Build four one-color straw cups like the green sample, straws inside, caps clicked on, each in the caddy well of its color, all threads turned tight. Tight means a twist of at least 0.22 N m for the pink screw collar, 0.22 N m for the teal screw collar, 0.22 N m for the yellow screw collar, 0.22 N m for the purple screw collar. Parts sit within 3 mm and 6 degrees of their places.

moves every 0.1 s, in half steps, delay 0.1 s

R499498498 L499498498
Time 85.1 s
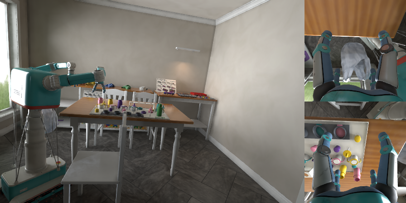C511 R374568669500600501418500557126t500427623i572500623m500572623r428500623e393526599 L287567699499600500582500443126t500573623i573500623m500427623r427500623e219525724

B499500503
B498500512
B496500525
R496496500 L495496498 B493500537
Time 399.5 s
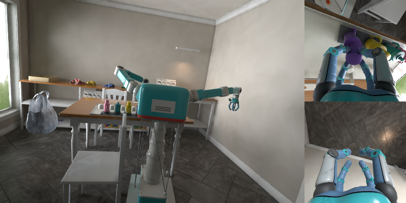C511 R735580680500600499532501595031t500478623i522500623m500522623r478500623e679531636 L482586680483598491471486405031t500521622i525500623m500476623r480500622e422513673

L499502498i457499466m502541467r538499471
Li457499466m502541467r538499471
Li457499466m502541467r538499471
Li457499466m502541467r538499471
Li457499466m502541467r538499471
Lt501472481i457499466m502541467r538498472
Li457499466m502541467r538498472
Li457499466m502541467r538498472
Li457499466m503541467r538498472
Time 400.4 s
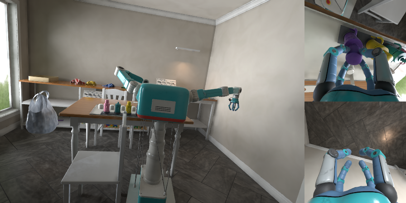C511 R735580680500600499532501595031t500478623i522500623m500522623r478500623e678531636 L482587680483598491472487405031t500521622i525500623m500476623r480500622e422514673

L499498498i457499466m503541467r538498472
L499504498i457498466m503541467r538498472
L499508498i457498466m503541467r538498472
L499510498i457498466m503541467r538498472
L499508498t501472482i457498466m503541467r538498473
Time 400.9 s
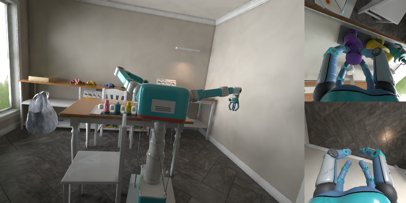C511 R735580680500600499532501595031t500478623i522500623m500522623r478500623e678531636 L482589680483598491472486405031t500521622i525500623m500476623r480500622e422515674

L499508498t501472482i457498466m503541467r538498473
L499506498t501472482i457498466m503541467r538498473
L497504497t501472482i457498466m503541466r538498472
L494502496501500497500t501472482i457498466m503541466r538498472
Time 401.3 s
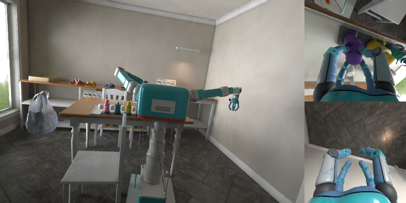C511 R735580680500600499532501595031t500478623i522500623m500522623r478500623e678531636 L482591680483598491471487405031t500521622i525500623m500476623r480500622e422516674

L493500494505500492500t501472482i457498465m503541466r538498472
L493500494509500484500t501472482i457498467m503541466r538498472
L492502495511500479500t501472482i458498468m503541466r538498472
L494502496512500480500t501472482i458498468m503541466r538498472
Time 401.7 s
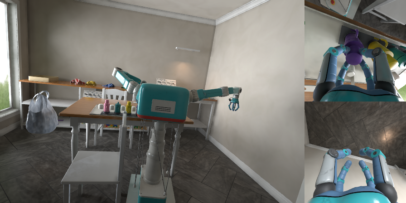C511 R735580680500600499532501595031t500478623i522500623m500522623r478500623e678531636 L481592679492600496471494405031t500521622i525500622m500476622r480500622e418517671

L497508497506500489500t501472482i458498468m503541467r538498473
L499516498502500495500t501472482i457498467m503541466r537498472e497504497
L500522500t501472482i458498468m503541467r537498473
L499526498t500471480i458500469m500541469r539500468
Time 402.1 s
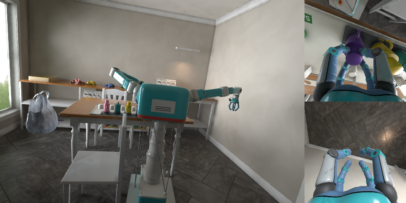C511 R735580680500600500532501595031t500478623i522500623m500522623r478500623e678531636 L481593679500600501470501405031t500521622i525500622m500476622r480500622e412518666

L499526498
L499522498
L499512498
L497500499
L499490498
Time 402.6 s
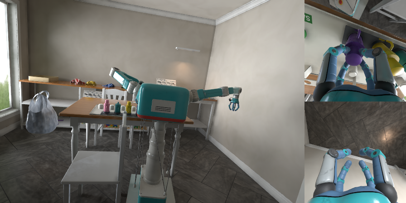C511 R735580680500600499532501595031t500478623i522500623m500522623r478500623e678531636 L481593679501600501470501405031t500520621i525500622m500476622r480500621e412518666

L499482498
L500484500
L500492500
hold
